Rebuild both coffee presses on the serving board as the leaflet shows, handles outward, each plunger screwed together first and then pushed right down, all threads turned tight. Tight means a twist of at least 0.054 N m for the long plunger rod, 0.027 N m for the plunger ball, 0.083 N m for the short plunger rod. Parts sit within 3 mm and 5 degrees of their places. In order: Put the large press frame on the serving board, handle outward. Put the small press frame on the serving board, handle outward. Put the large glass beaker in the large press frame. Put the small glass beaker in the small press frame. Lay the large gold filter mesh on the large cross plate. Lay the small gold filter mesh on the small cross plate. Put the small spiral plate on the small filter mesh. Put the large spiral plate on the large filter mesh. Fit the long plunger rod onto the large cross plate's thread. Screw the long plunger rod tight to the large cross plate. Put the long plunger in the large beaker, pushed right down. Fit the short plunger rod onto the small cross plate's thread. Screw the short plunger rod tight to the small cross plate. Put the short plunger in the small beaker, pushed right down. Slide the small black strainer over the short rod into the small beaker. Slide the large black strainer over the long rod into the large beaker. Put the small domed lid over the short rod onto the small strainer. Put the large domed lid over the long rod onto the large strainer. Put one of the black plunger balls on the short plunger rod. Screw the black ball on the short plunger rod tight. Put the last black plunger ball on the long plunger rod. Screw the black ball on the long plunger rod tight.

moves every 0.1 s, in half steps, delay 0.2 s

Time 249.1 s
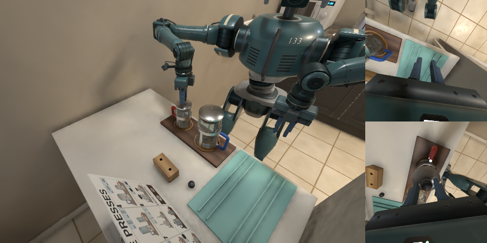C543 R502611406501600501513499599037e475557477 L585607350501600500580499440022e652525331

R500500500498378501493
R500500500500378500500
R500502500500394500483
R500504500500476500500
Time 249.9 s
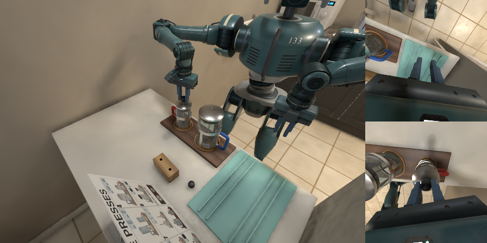C543 R502611407501600500417500555026e475558477 L586607350500600500580499440022e652525331

R499526503502626499500
R499522503501626497500
R499520503501626497500
R499518503502626499500
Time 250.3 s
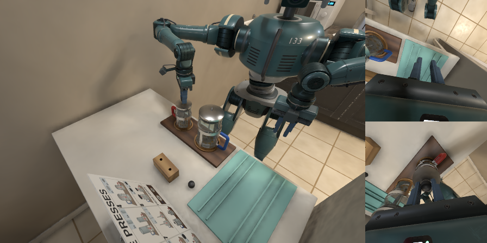C543 R502612406500600500491500600026e475557477 L586607350500600500580499440022e652525331

R499518503502618499500
R499518503502576499500e500498500
hold
R500516500502508499500
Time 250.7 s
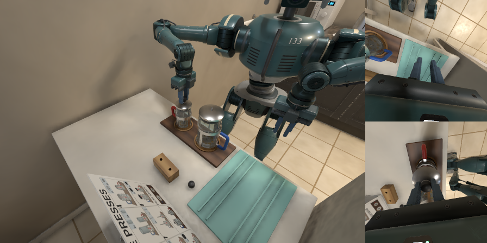C543 R502613406500600500571500571026e475558477 L586607350500600500580500440022e652525331

hold
hold
R499508503501502497511
R499502503501494497500
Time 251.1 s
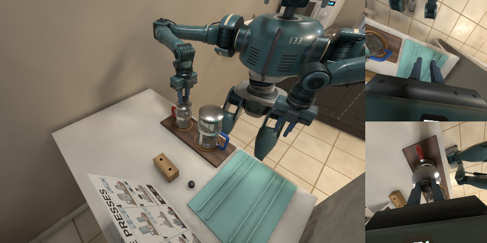C543 R502613406500600500579500561026e475557477 L586607350500600500580500440022e652525331

R500494500502454499500
R500492500500410500500
R499496498500388500500
R498498501500382500500
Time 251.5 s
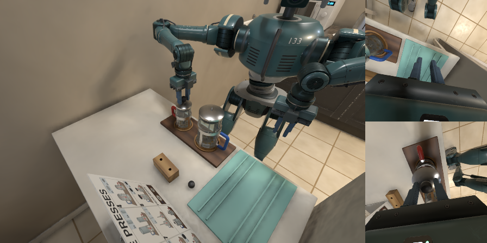C543 R502613407501600501570499571037e475557477 L585607350501600500580499440022e652525331

R500498500500380500500e500496500
R500498500498380501493
R502500499498380501500
R500502500500388500483
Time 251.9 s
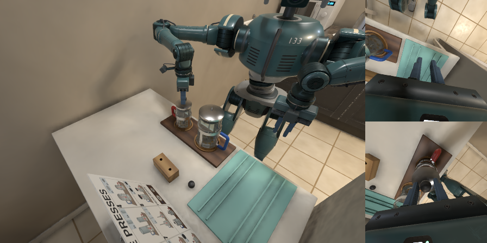C543 R502612407501600501493499600037e475557477 L585607350501600500580499440022e652525331

R500500500500430500500
R500500500500474500500
hold
R500502500500508500492
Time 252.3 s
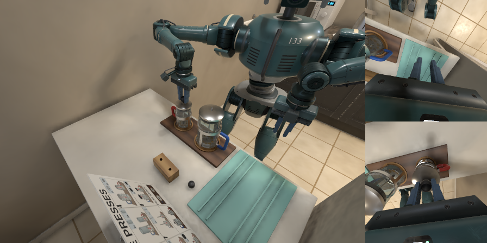C543 R502612407501600501428500570026e475558477 L585607350501600500580499440022e652525331

R500508500500548500500
R500514500500592500500e501498497
R500518500500616500500e500498500
R498522501502620499500e499504498
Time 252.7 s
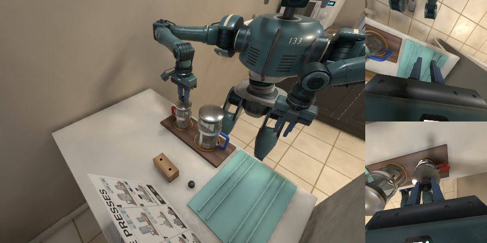C543 R502612406501600500437500578026e475558477 L586607350500600500580499440022e652525331

R499522503501622497500e501506502
R499520503501622497500e501502502
R499516503502622499500
R499514503502614499500
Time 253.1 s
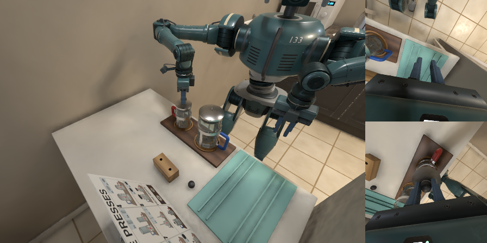C543 R502613406500600500516500599026e475557477 L586607350500600500580500440022e652524331

R499514503502572499500
R501514502502528499500
hold
hold
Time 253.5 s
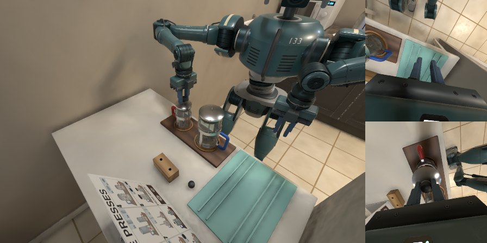C543 R502613406500600500578500563026e475557477 L586607350500600500580500440022e652525331

R499508503502502499511
R499502503502494499500
R500496500502452499500
R500488500500408500493
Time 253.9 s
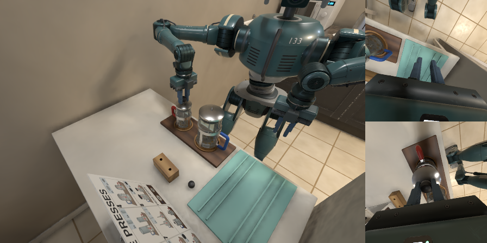C543 R502614406500600500579500561028e475558477 L586607350500600500580500440022e652525331

R501490502500386500500
R500492500500390500479e500496500
R500494500500430500500e500494500
R500498500500474500500
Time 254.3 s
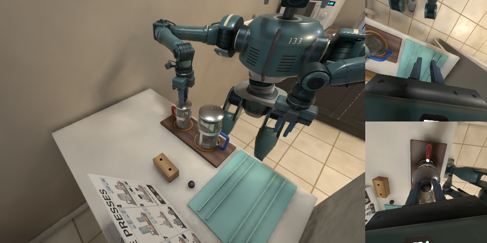C543 R502612407500600500536499593030e475558477 L586607350500600500580499440022e652525331

hold
R500500500500506500500
R500506500500532500500
R500514500500562500500
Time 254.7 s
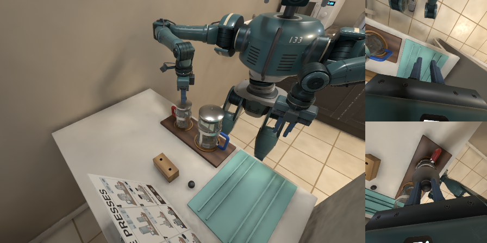C543 R502612407501600501505499600025e475557477 L585607350501600500580499440022e652524331

R500514500500576500500
R500518500500578500500
R500520500500580500500e501498502
R499520503502576499500
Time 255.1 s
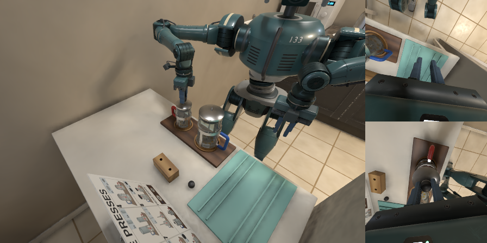C543 R502612406500600500541500591025e475558477 L586607350500600500580500440022e652524331

R499518503502550499500
hold
hold
hold
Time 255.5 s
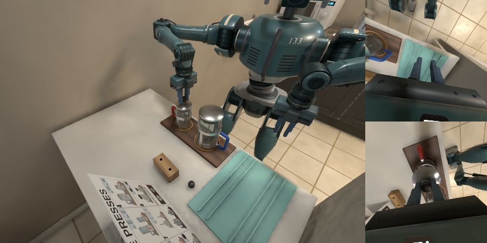C543 R502613406500600500579500562025e475557477 L586607350500600500580500440022e652525331

R499510503
R499502503
hold
R501502502502500499518
hold
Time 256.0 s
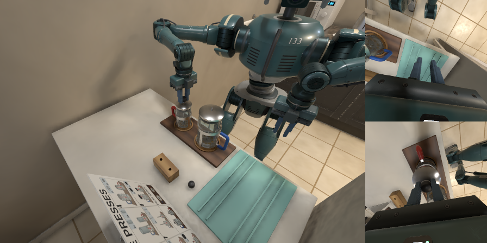C543 R502613406500600500580500560025e475557477 L586607350501600500580499440022e652525331

hold
hold
R500498500
R500490500
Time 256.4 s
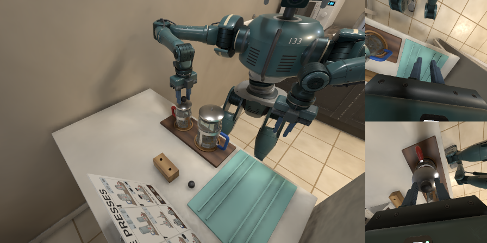C543 R502613407500600500580500560043e475557477 L585607350501600500580499440022e652525331

R500476500
R500456500
R500442496499498498503
R498446483500480500500
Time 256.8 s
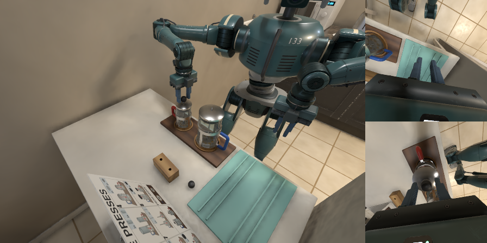C543 R502610407500600500580500560043e475556477 L585607350501600500580499440022e652525331

R497464465502456499500
R496498437502432499500
R494530412500414500500
R495550405498404501500e501510413
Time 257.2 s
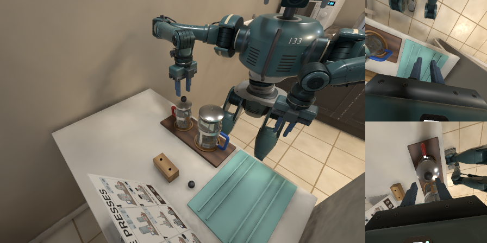C543 R501600403501600501569499572046e474553473 L586607350501600500580499440022e652525331

R495554410498400501500e506512418
R493552415498398501500e511514422
R494552417498398501500
R495554419498398501500
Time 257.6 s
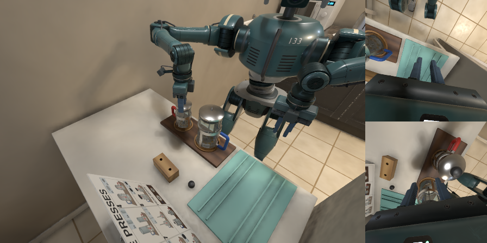C543 R500608384501600501509499600046e474555455 L585607350500600500580499440022e652525331

R495554419498398501500
R494556417498398501500
R492558413498398501500
R492560409498400501500
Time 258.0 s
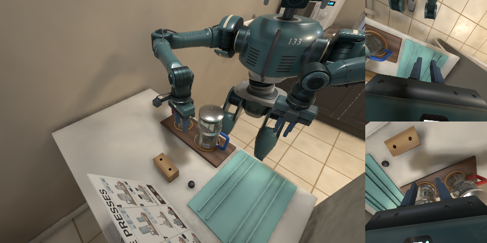C543 R499619367501600501439500579046e478560439 L586607350501600500580499440022e652525331

R494562408498406501500
R494552424498428501500
R495536448498452501500
R497518472498476501500
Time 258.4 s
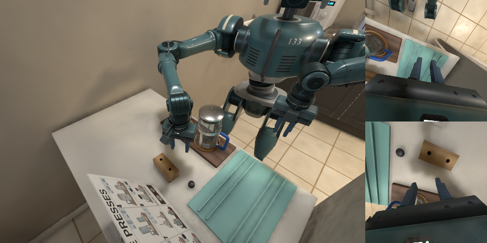C543 R498631348501600501402500519046e487566421 L585607350501600500580499440022e652525331

hold
R499502498
hold
hold
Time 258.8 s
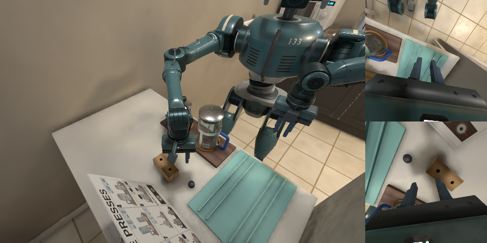C543 R497636340500600500400500497046e492569414 L585607350501600500580499440022e652525331

hold
B500498505
B501492519
B501484537
B502479551
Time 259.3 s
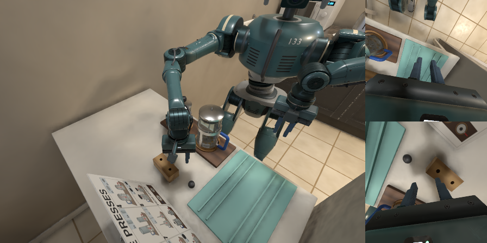C543 R497636340500600500400500497046e492569414 L586607350500600500580499441022e653525331

B502477555
B502479551
B502484538
B501492519
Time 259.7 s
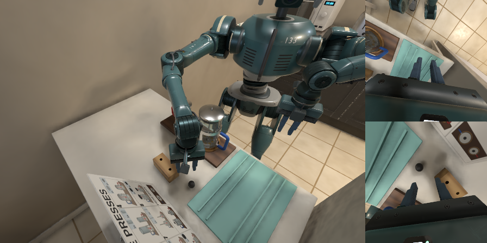C543 R505636330500600500401500484046e490569403 L591607352500600500588500452022e660525342

hold
hold
hold
hold
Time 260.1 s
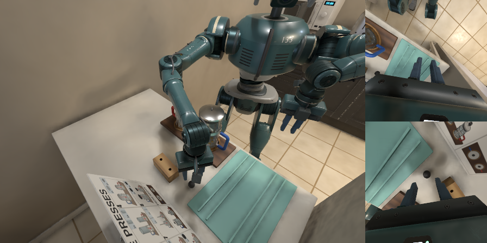C543 R509636325500600500403500476046e489569397 L594607353501600500591499458022e663525349

hold
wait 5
R498520501
R497544499
R497568499
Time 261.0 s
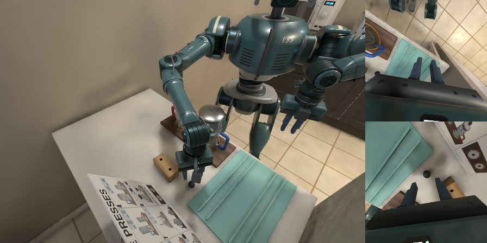C543 R509636326500600500403500477046e489569397 L594607353501600500591499458022e663525348

R497578499
R500564500
R500538500
R500516500500500500500
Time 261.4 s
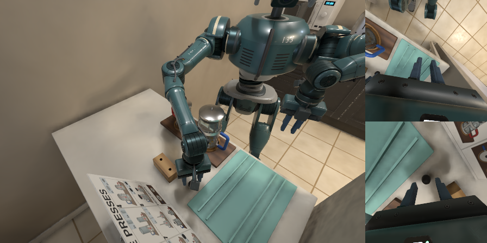C543 R508648325500600500403500477046e491576397 L594607353501600500591499458022e663525348

hold
hold
R500498500500500500472
hold
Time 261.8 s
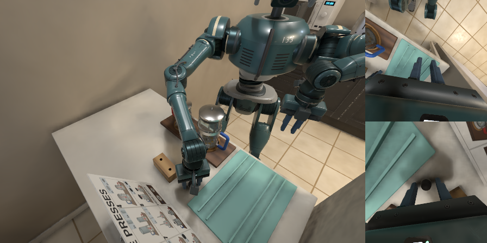C543 R508654325500600500403500477046e493578396 L594607353501600500591499458022e663525348

R500500500
hold
hold
hold
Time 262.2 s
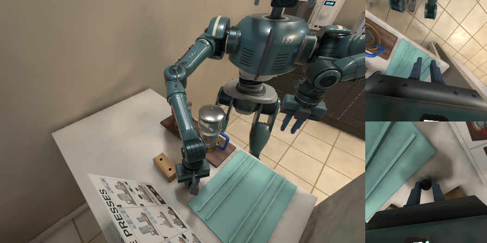C543 R508653325500600500403500477027e493578396 L594607353501600500591499458022e663525348

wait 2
R500480500500498500500
R501456502500490500500
R505428509500458500500
R509416520500424500500
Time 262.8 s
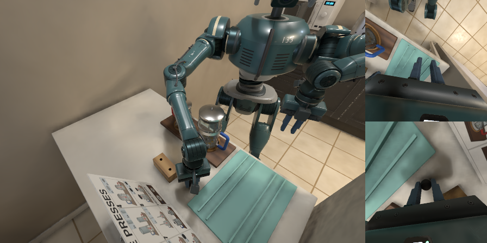C543 R509651325500600500403500475026e493578396 L594607353501600500591499458022e663525348

R513416529500406500500
R516426534502402499500
R518434538502402499500
R519440540502400499500
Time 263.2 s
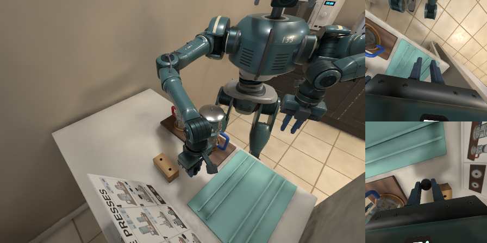C543 R511634330500600500431500428026e486569400 L594607353501600500591499458022e663525348

R519444540500400500500
R517446541500400500500
R520448542502400499500
R520450542502400499500
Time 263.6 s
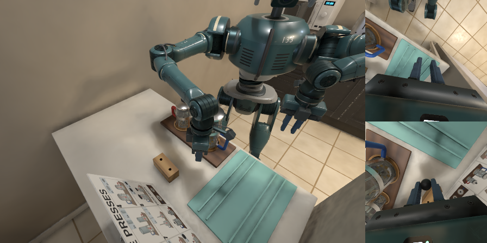C543 R515621339500600500497500400026e480562405 L594607353501600500591499458022e663525348

R520454542500400500500
R521454543500400500500
R522454545502400499500
R521454548500400500500e489476517
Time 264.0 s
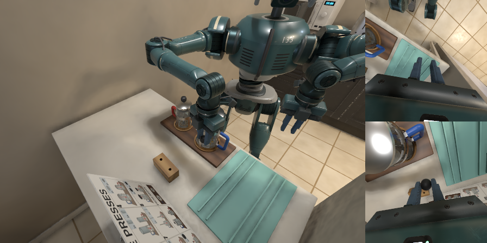C543 R519611348500600500565500424026e476558409 L594607353501600500591499458022e663525348

R522454550500400500500e491476516
R524454553501400502500e491480516
R527454556502400499500e491484516
R529456559502402499500e492482515
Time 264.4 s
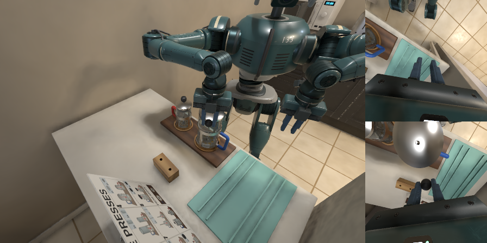C543 R524601358500600500599500487026e473553413 L594607353501600500591499458022e663525348

R529464564500410500500
R527474560500422500500
R519492540502450499500
R507504517503476501500
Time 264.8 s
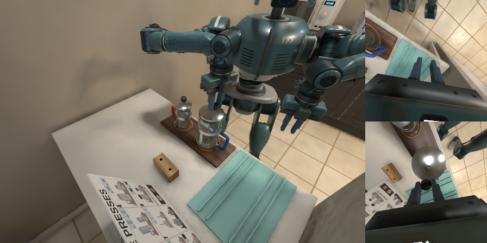C543 R530593371500600500585500553026e472550417 L594607353501600500591499458022e663525348

R502508504
R502504499500498500500
hold
hold
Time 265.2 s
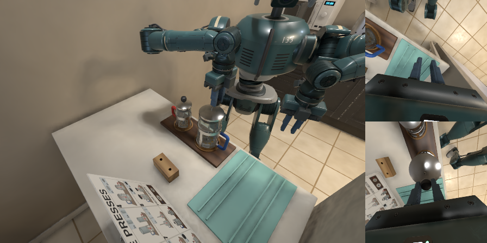C543 R531593375499600501574500567026e471550418 L594607353501600500591499458022e663525348

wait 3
R494502506
R489506513
R485514515
R485522515
R491524509
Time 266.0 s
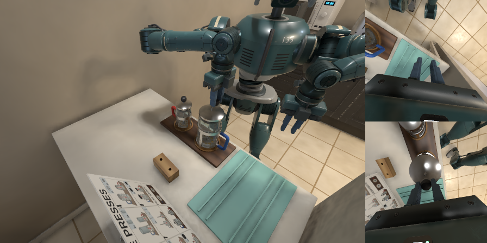C543 R530593376500600501574500567026e470551419 L594607353501600500591499458022e663525348

R497520504
R500516500
R502514499
R500510500
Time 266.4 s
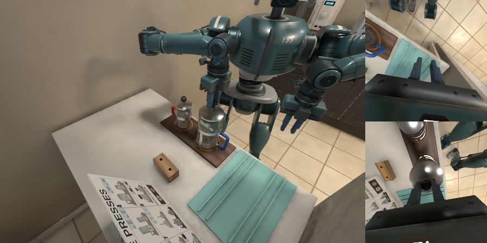C543 R528598378500600501574499567026e468554422 L594607353501600500591499458022e663525348

hold
hold
R500506500500548500500
R500506500500598500500e499492503
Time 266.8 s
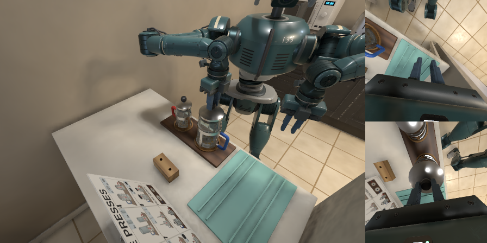C543 R529599378500600501574500567026e468554422 L594607353500600500591500458022e663525348

R500506500500620500500
R500506500500622500500
R500506500502624499500e499490503
R501506502502624499500
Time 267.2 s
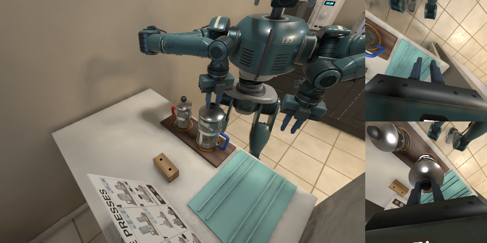C543 R529599378499600500600501507026e468553422 L594607353501600500591499458022e663525348

R501506502500622500500
R502506499500622500500
R502506499499622498500e498488505
R502506499499624498500
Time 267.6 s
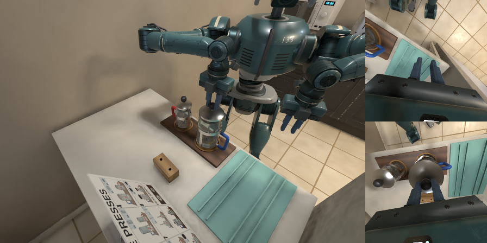C543 R528599378499600501568501427026e468551422 L594607353501600500591499458022e663525348

R500506500499624498500
R500506500500622500500
R500506500500622500500e503486501
R502506499500624500500
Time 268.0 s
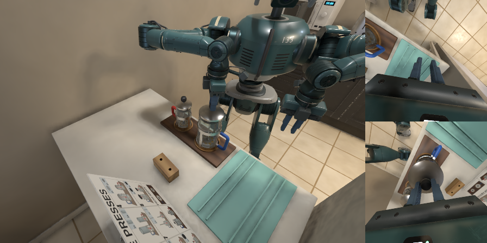C543 R529599378500600501486501401026e468548423 L594607353501600500591499458022e663525349

R500506500499624498500
R499506498499624498500e502488504
R500506500500624500500
R500506500502622499500
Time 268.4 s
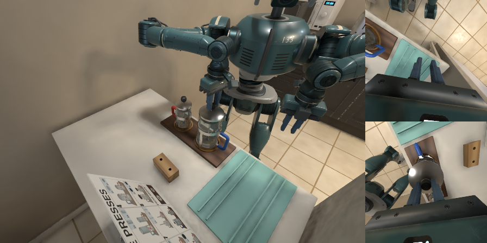C543 R529599378500600500414500449026e469546423 L594607353500600500591499458022e663525348

R499506498502622499500
R499504498500622500500e502482504
R500504500500624500500
R500504500500624500500
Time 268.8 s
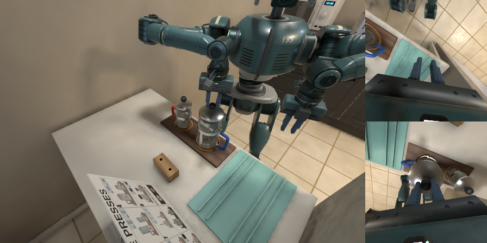C543 R528599378500600501406500535026e469544424 L594607353501600500591499458022e663525348

R500504500500622500500
R500504500499622498500e503484505
R500504500499624498500
R500504500500608500511
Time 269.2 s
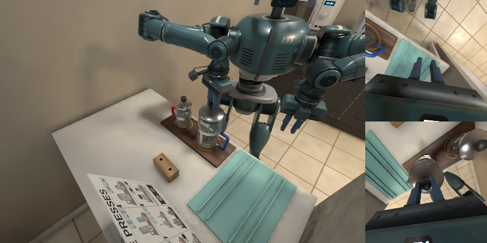C543 R529600378499600501468499595026e470540424 L594607353501600500591499458022e663525348

R500504500500524500500
R500500500500434500500
R500496500500388500500e497510499
R500496500500378500500
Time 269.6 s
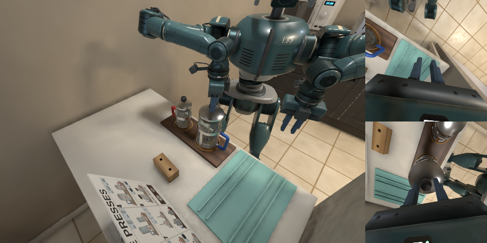C543 R529600378500600501509499600037e470538425 L594607353501600500591499458022e663525349

R500498500500378500500
R500500500500378500500
R500500500500376500500e498512496
R500500500500376500500
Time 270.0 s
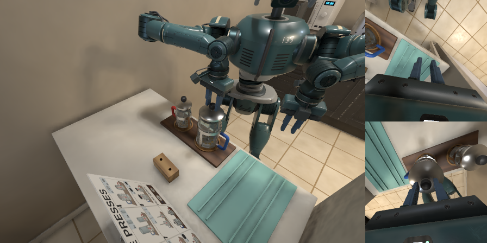C543 R529599378500600501429499570037e469541424 L594607353501600500591499458022e663525349

R500500500500378500500
R500500500500378500500
R500500500500378500500e499508498
R500500500498378501500
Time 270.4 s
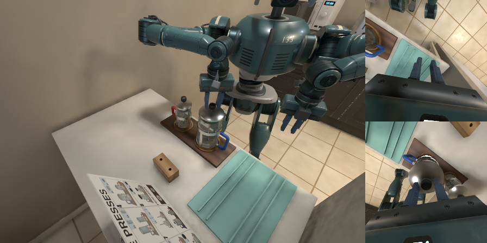C543 R529599378500600501401500488037e469544424 L594607353501600500591500458022e663525348

R500500500498376501500
R500500500500376500500
R500502500500378500500
R500502500500378500500e501508497
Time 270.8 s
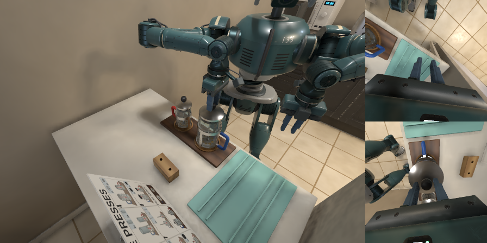C543 R529599378500600500448500415037e469547423 L594607353501600500591499458022e663525348

R500500500500378500500
R500500500500378500500
R498500501500378500500
R498500501500376500493e501510497
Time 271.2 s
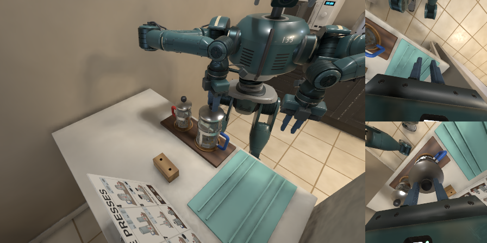C543 R529599378500600500534500406037e468549423 L594607353501600500591499458022e663525348

R500500500500378500500
R500500500500386500500
R500500500500428500500
R500500500500472500500
